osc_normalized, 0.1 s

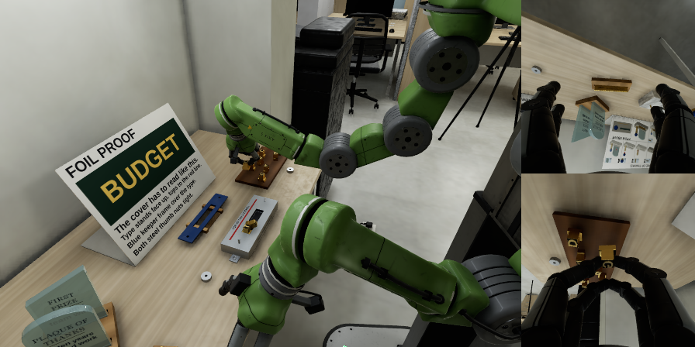R 518 -420 910, -8 -49 -87, 99 -17 0, 9, tips 18 -13 146, 18 13 146, -18 5 145, -18 -4 145. L 481 227 986, 47 4 -88, -7 100 0, 126, tips 18 74 147, 18 -74 147, -18 -74 147, -18 74 147. Base. Camera 415 487 1478, 5 -82 -57, -100 -6 -1

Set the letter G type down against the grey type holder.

[-0.001, 0.087, 0.014, 0.002, -0.001, 0.261, 1.00, 0.000, 0.000, 0.000, 0.000, 0.000, 0.000, 0.000, 0.000, 0.000, 0.000, 0.000, 0.000, 0.000, 0.000, 0.000, 0.000, 0.000, 0.000, -1.00, 0.000, 0.000, 0.000, 0.000, 0.000, 0.000, 0.000, 0.000, 0.000, 0.000, 0.000, 0.000, 0.000, 0.000, 0.000]
